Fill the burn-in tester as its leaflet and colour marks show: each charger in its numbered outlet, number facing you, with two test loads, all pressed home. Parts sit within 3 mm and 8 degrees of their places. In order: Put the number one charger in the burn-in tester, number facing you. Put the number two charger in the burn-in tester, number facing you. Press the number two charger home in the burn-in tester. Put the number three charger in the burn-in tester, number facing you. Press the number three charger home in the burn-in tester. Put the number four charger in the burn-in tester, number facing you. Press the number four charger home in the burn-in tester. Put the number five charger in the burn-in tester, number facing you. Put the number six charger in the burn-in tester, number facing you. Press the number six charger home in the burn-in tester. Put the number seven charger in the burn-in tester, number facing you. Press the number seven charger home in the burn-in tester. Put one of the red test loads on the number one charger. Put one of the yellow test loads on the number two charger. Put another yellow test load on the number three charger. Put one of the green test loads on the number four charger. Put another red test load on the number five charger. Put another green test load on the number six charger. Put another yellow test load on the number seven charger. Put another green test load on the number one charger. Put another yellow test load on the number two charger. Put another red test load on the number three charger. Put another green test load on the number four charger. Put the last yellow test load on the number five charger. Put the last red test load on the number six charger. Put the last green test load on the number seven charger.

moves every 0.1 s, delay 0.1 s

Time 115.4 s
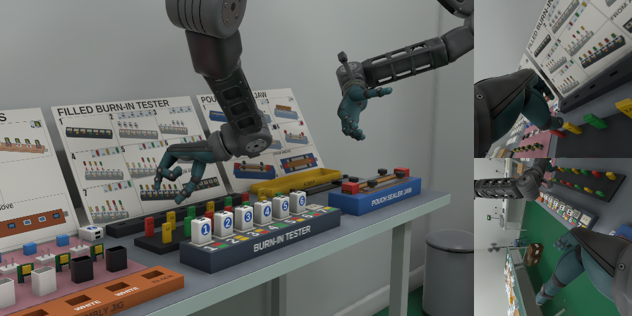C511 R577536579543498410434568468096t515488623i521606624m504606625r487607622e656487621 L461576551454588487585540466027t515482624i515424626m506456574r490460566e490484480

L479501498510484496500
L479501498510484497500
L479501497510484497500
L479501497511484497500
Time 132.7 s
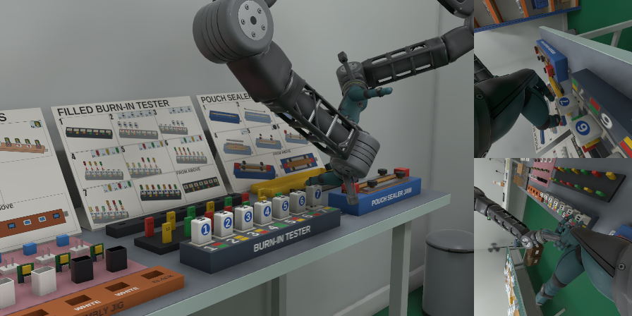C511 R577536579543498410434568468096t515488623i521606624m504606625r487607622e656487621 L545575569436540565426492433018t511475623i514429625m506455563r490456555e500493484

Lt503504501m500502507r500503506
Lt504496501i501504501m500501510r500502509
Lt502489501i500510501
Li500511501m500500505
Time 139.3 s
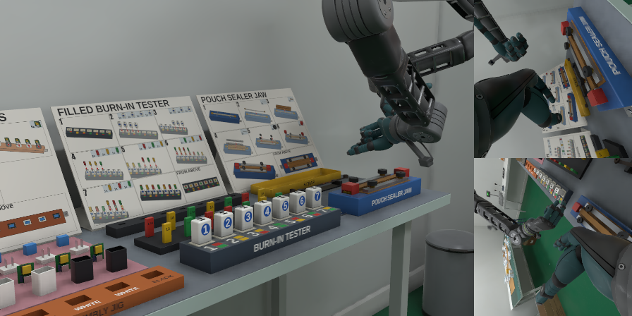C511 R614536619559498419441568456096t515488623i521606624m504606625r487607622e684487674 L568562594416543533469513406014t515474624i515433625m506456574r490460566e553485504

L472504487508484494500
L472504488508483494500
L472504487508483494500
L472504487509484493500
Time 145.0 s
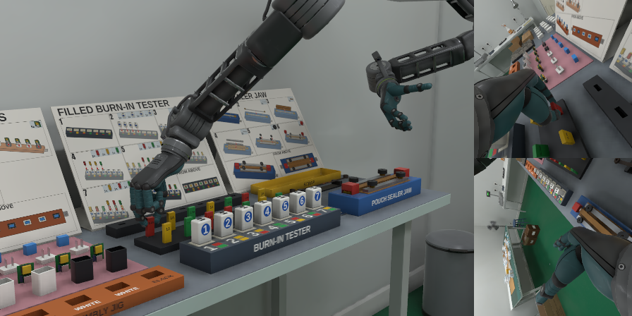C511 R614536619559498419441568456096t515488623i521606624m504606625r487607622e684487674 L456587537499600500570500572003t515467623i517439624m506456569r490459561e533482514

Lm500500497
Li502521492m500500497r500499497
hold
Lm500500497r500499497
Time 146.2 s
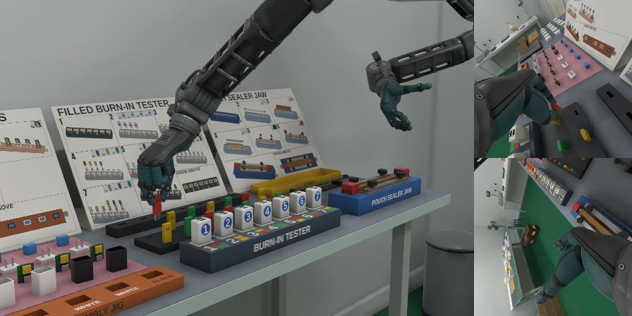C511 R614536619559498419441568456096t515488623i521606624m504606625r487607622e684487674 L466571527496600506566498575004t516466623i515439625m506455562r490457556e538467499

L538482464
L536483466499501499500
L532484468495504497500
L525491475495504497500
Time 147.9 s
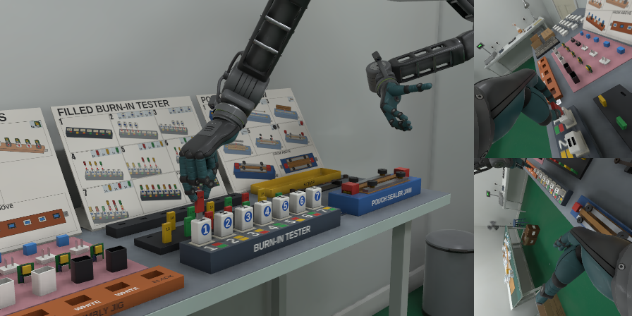C511 R614536619559498419441568456096t515488623i521606624m504606625r487607622e684487674 L483568510498600499568502573004t516466623i516439625m506455562r490457556e543449489

L500502500
hold
hold
hold
L500502500501500500500
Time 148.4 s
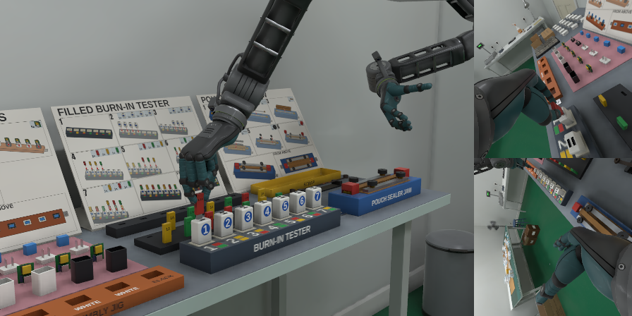C511 R614536619559498419441568456096t515488623i521606624m504606625r487607622e684487674 L483568510498600499568502573004t516466623i516439625m506455562r490457556e543449489

L500504500
L500505500
L501505501
L502504501
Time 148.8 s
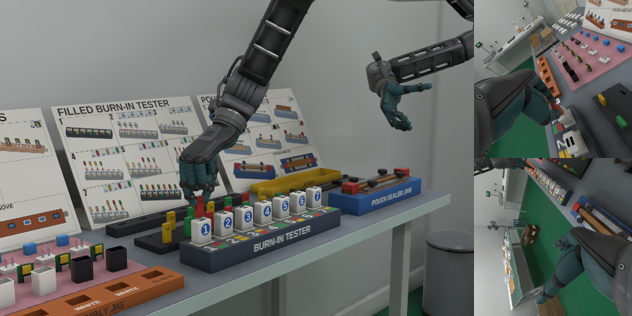C511 R614536619559498419441568456096t515488623i521606624m504606625r487607622e684487674 L483570510498600500568501573004t516466623i516439625m506455562r490457556e543451490

L502503501
L502503501
hold
Lt502481493i504522490
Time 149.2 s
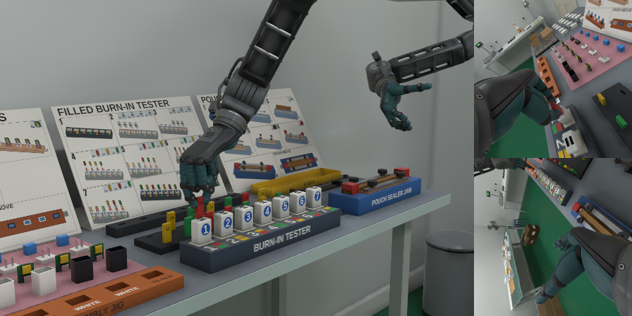C511 R614536619559498419441568456096t515488623i521606624m504606625r487607622e684487674 L483570510497600500568502573004t516466623i516439625m506455562r490457556e543451490

hold
Lt502483494i503519492
L501501500t501486496i501516494
L500500501t501490497i501512496
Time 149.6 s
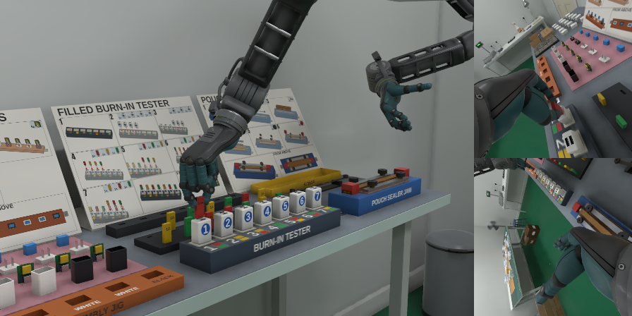C511 R614536619559498419441568456096t515488623i521606624m504606625r487607622e684487674 L483570510497600500568502573004t516467623i517440624m506455562r490457556e543451490

Lt500496499i501504499
Lt500500499i501499500
Lt500503500i501497500
hold
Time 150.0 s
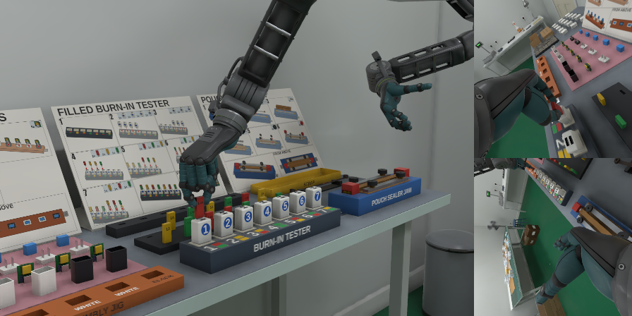C511 R614536619559498419441568456096t515488623i521606624m504606625r487607622e684487674 L483570510498600500568501573008t516469623i518437625m506455562r490457556e543451490

Li500498500
L500498499t500502500m500500501
L500491500t500503500i499498500m500501505r500502505
L497486502t499503501i498498501m500502507r500501505
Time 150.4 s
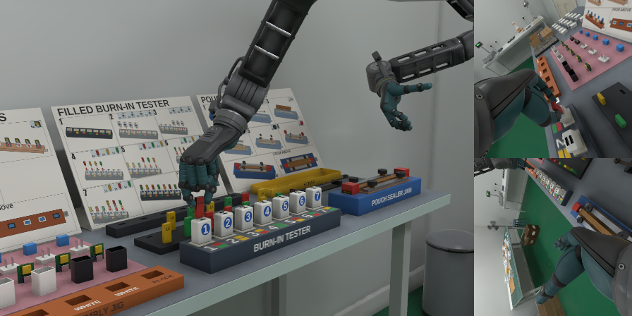C511 R614536619559498419441568456096t515488623i521606624m504606625r487607622e684487674 L484569510498600500568501573010t516471623i517435625m506456564r490458557e543450490

L488495510502498501500t500503501i498498501m500501509r500500506
L479510520504496501500r500501506
L474520527i499499500m500500502e493536514
L472522528501500499500m500500502
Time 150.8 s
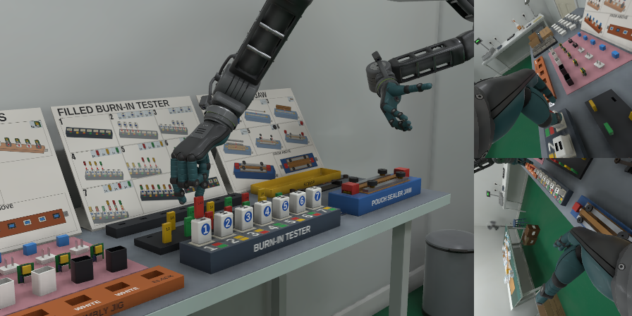C511 R614536619559498419441568456096t515488623i521606624m504606625r487607622e684487674 L476571517497600504566499576014t515474624i516433626m506457572r490460565e541457492

L473520526499502498500r500500501
L478518522498503498500r500500501
L485515516497503499500m500499501
L490512510497503500500
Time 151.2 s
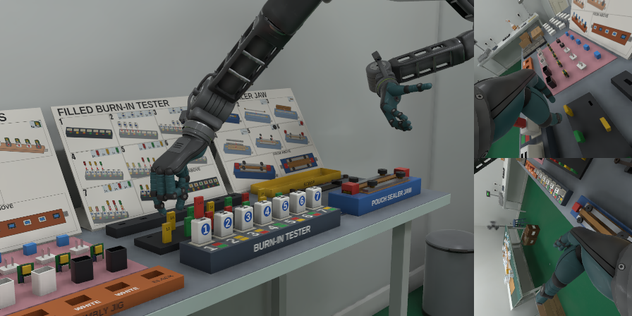C511 R614536619559498419441568456096t515488623i521606624m504606625r487607622e684487674 L466579527500600501569499573014t515474624i515432626m506457574r490460566e538470500

L496508505
hold
L500500499500500500500
hold
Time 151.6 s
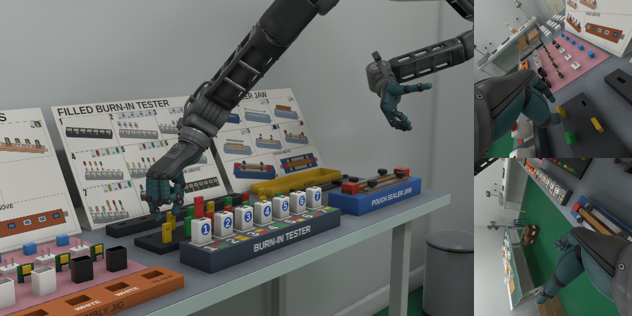C511 R614536619559498419441568456096t515488623i521606624m504606625r487607622e684487674 L466580527500600500569500572015t515474624i515432626m507456574r490460566e537473502

hold
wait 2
L500507499
L500514499i500501500
L501518500500501500500t500493499i501508498r500500499
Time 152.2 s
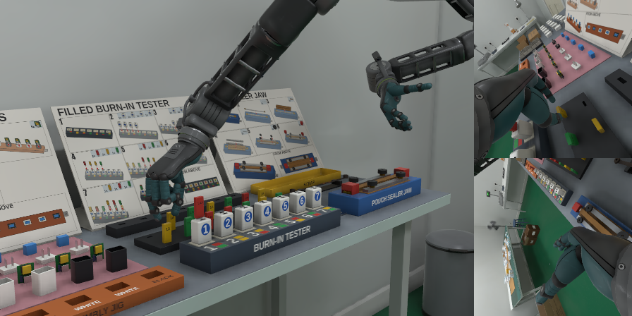C511 R614536619559498419441568456096t515488623i521606624m504606625r487607622e684487674 L465582527500600500569500572015t515474624i515432626m507456574r490460566e537474503

L500516500t500497500i500503500r499500500
L500509500t500491498i501509498m500500499r500500499
Lt499501500i499498500m500500501r500500501
L500500500i499498500
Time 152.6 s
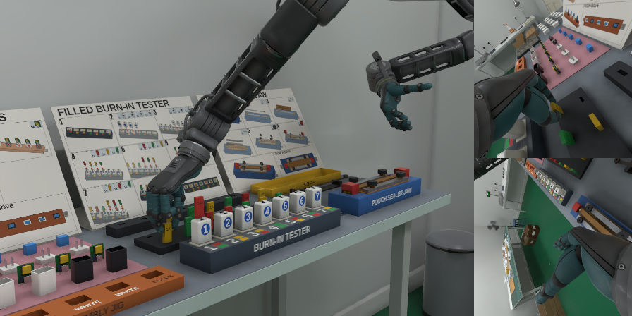C511 R614536619559498419441568456096t515488623i521606624m504606625r487607622e684487674 L466587527500600500570500571006t515469623i516438625m507456574r490460566e538477505

Lt500500501i500501500m500500501
Lt501489497i502512497m500500497r500500498
Lt502479493i503521492r500500497
Lt500498500i500499500m499500500r500500499
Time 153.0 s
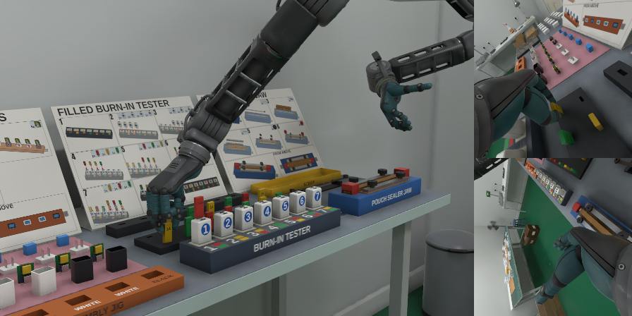C511 R614536619559498419441568456096t515488623i521606624m504606625r487607622e684487674 L466587527500600500570500571005t515468624i516439624m507456573r490460565e538477505

Lt501490498i502508498m499500500r500500499
Lt502481494i503517494m500500497r500499498
Lt503477491i504522491m500500497r500500497
Lm500500497r500500497
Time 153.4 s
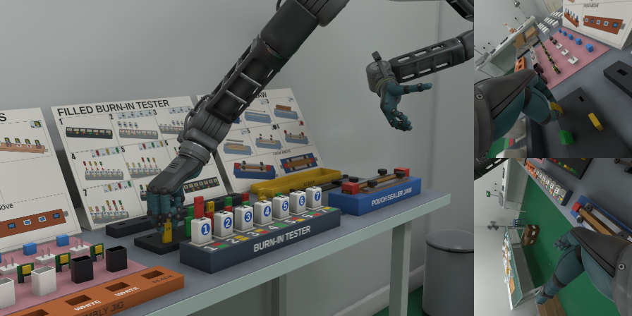C511 R614536619559498419441568456096t515488623i521606624m504606625r487607622e684487674 L466587527500600500570500571003t515466624i517439625m506456570r490459563e538477505

Lt502477491i503523490m500500497r500500497
hold
Lt503478492m500500497r500499497
L499498501
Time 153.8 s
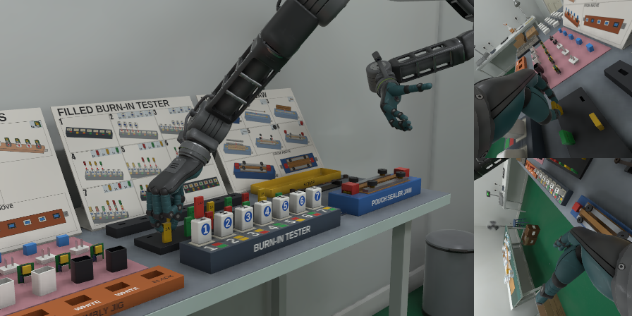C511 R614536619559498419441568456096t515488623i521606624m504606625r487607622e684487674 L466587527500600500570500572003t515466624i521439625m506456567r490459559e538477505

L501489501m500500497r500499497
L504479499
L517472495
L533471490t506478491i498523489m500499498r500499499
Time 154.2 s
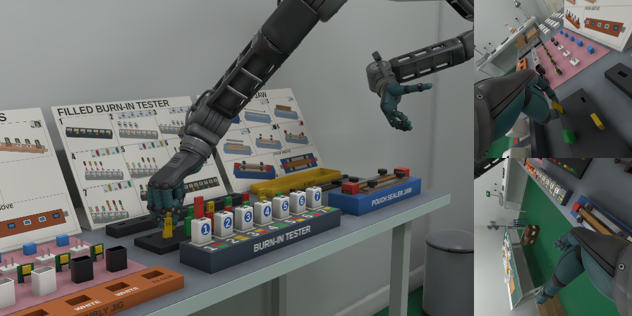C511 R614536619559498419441568456096t515488623i521606624m504606625r487607622e684487674 L468580527499600500570501572002t513465623i522440625m506456565r490458557e539471500

L543471488
L543470489t509478491
L540472490
L536477491t510478491i498523489
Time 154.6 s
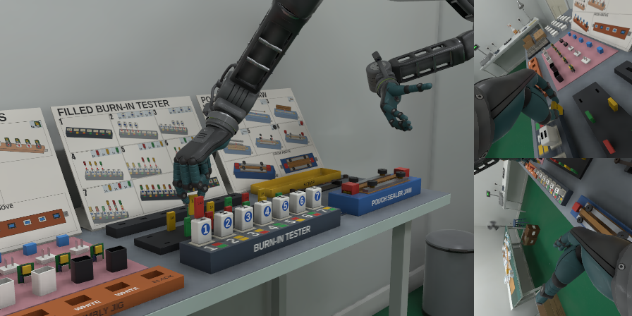C511 R614536619559498419441568456096t515488623i521606624m504606625r487607622e684487674 L484569523499600500570501571002t513465623i523440625m506455563r490457556e542454491

L525489493
L515500496
Li504520492
L502502500t500476491
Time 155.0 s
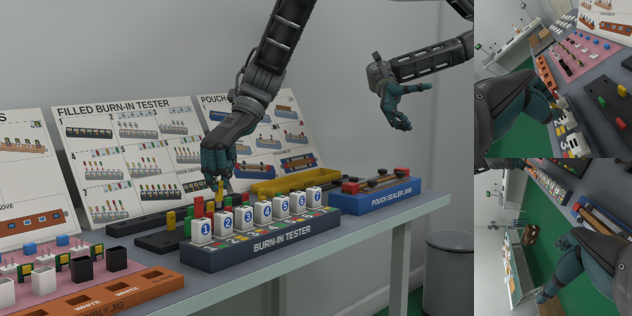C511 R614536619559498419441568456096t515488623i521606624m504606625r487607622e684487674 L493565520499600500570500571003t523467624i516440624m506455563r490457556e543448489

Lt498477491
Lt497477491i503522491
hold
L500501499500505499500
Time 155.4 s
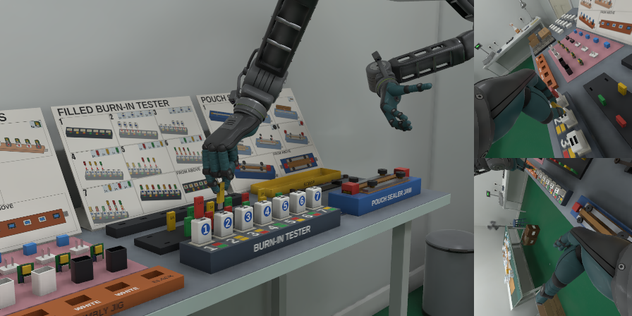C511 R614536619559498419441568456096t515488623i521606624m504606625r487607622e684487674 L493566520500600500570500571003t521466624i515439625m506455563r490457556e543448489

L500501499499511499500
L500501498499514499500t498478491
L500502500500514498500
L500502499500514498500
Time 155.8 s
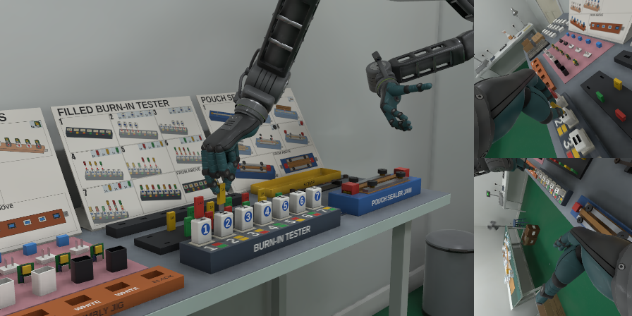C511 R614536619559498419441568456096t515488623i521606624m504606625r487607622e684487674 L493566520502600499581499558003t520465624i515439625m506455563r490457556e543446489

L500501499499513499500
L500500499500509499500t498479492i504524490
hold
L500500500500500500500
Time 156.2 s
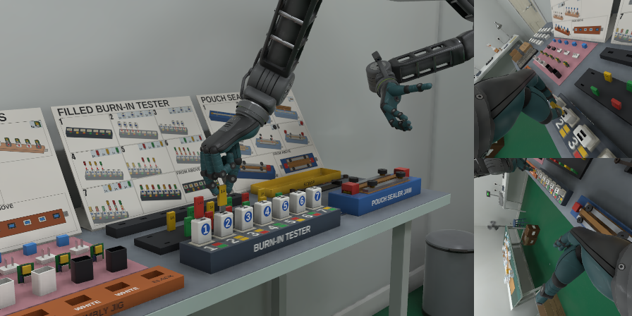C511 R614536619559498419441568456096t515488623i521606624m504606625r487607622e684487674 L493567520503600499588498547003t516465624i523439625m506455563r490457556e543444488

Lt506479492i494523489
Lt512480492i492521489
Lt516483494i494520490
L499500500500496501500t517483494i498518492
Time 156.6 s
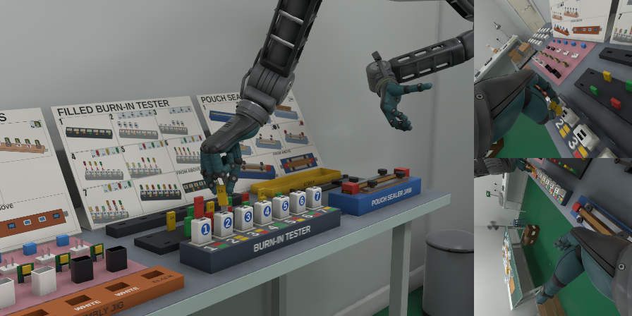C511 R614536619559498419441568456096t515488623i521606624m504606625r487607622e684487674 L493567520503600498588499548002t508466623i519441625m506455563r490457556e543444488

L499499501500492501500t513481493i502514494
L499499502501489501500t502482494i502512496
L500499502501489501500t497484495
L500499502500489501500t495486496i502513496
